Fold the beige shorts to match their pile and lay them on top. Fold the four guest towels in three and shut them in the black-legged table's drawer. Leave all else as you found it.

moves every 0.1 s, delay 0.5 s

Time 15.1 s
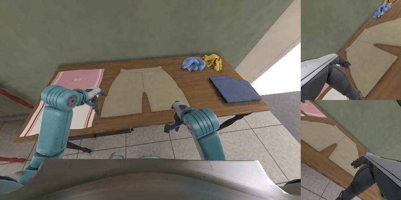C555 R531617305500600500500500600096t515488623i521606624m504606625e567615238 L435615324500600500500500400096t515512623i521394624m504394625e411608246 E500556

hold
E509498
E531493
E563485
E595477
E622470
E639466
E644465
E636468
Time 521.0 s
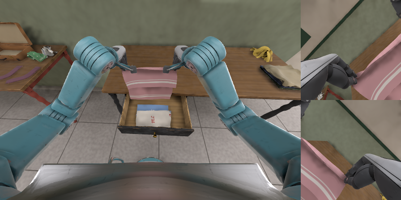C555 R529575351500594534499466594000t516538624i521549625m505549626e579587292 L470575351499594534501534406000t514463624i521452625m505452624e419585290 E500555

hold
hold
hold
hold
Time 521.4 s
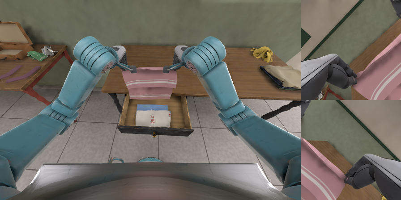C555 R529575351500594534499466594000t516538624i521549625m505549626e580587291 L470575351500594534501534406000t514463624i521452625m505452624e419585290 E500555

hold
hold
hold
hold
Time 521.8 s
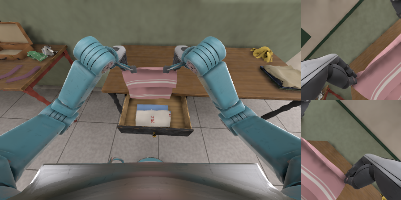C555 R529575351500594534499466594000t516538624i521549625m505549626e579587291 L470575351500594534501534406000t514463624i521452625m505452624e419585290 E500555

hold
hold
hold
R500502498 L500502499
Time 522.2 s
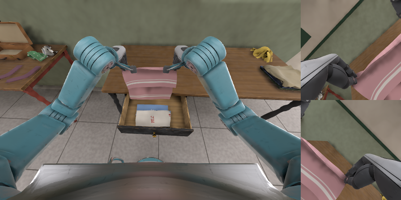C555 R529575351500594534499466594000t516538624i521549625m505549626e579587291 L470575351500594534501534406000t514463624i521452625m505452624e419585290 E500555

R501512491 L501512492
R503523483499501500500 L503522484499501500500
R504528478 L504528480
R504529477499502500500 L503529480499501500500
R503529477498502500500 L503529481499502500500
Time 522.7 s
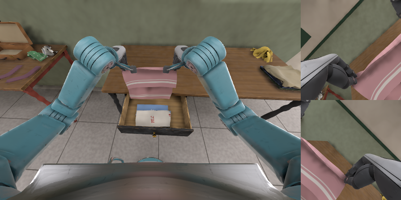C555 R529575351500594534499466594000t516538624i521549625m505549626e579588291 L470575351500594534501534406000t514463624i521452625m505452624e419586290 E500555

R504529478 L503529481498502500500
R504529478498501500500 L503529481
R503529478 L504528481499501500500
R501526482498501500500e510508479 L502525483499501500500e491508482
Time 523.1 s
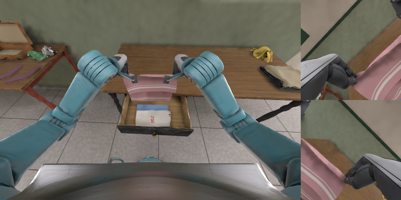C555 R530584344500594534500466594000t516538624i521549625m505549626e583594283 L472585344500594533500533406000t514463624i521452625m505452624e417592283 E500555

R500522486e509505484 L500522486
R499520488 L499520489498500500500
R499520489499500500500 L499520489
R499520489498500500500 L499520488
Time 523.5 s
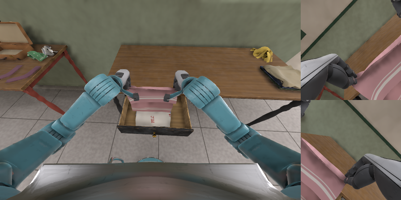C555 R532597334500595531502469595000t516538624i521549625m505549626e588600272 L473597336501595531498531405000t514463624i521452625m505452624e414598274 E500555

R499520488 L499520488499500500500
R499520488 L499520488498500500500
R500519489499500500500 L499520489
R500515495 L500515495
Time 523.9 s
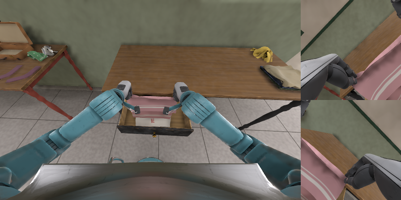C555 R532606328501595530503470595000t516538624i521549625m505549626e591603265 L473606330501596529497529404000t514463624i521452625m505452624e411600267 E500555

R500510501 L500510501
R501508504 L500508504
R501507504 L500507504
R501505508 L500505508
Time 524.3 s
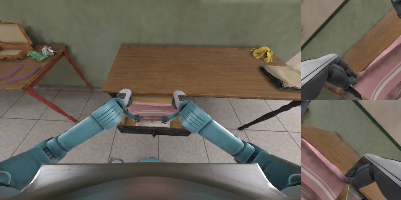C555 R532614323501596528503472596000t516538624i521549625m505549626e593604258 L473615325501596528497528404000t514463624i521452625m505452624e409603260 E500555

R501504512 L500504512501500500500
R501504515501500500500m500497499 L501504515e500497507
R501504514 L501504515501500500500
R501504514501500500500e502497507 L501504514
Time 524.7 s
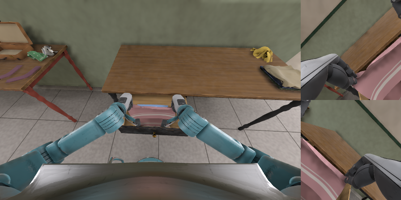C555 R532619323501596528503472596000t515540624i522550626m505540620e593605257 L473619325501596527497527404000t514463624i521452625m505452624e408603259 E500555

R501504514501500500500 L501504514501500500500
R502504514m500498498 L501504514
R502504514501500500500 L501503514501500500500
R501503515502500500500 L501503514
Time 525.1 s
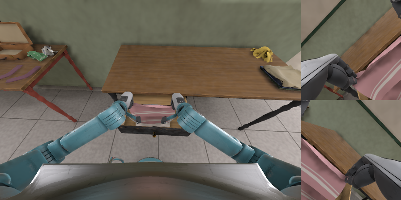C555 R532621329501596528503472596000t516540624i522550626m505539620e593604259 L473621330501596528497528404000t514463624i521452625m505452624e409602262 E500555

R501504515 L501504514502500500500
R501507514502500500500 L500508514
R501511513 L501511514502500500500
R502513513502499500500 L501512514
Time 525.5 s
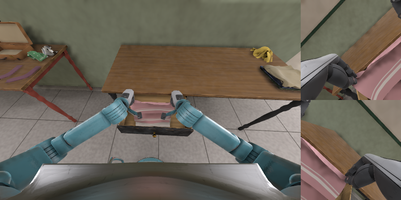C555 R532623334501596529503471596000t516540624i522550626m505539620e593603261 L474623336501596529497529404000t514463624i521452625m505452624e410602264 E500555

R502513514502500500500 L501513514502500500500
R502512514502500500500 L501513514503500500500
R501512514502500500500 L501513514
R501512514502500500500 L501512513502500499500
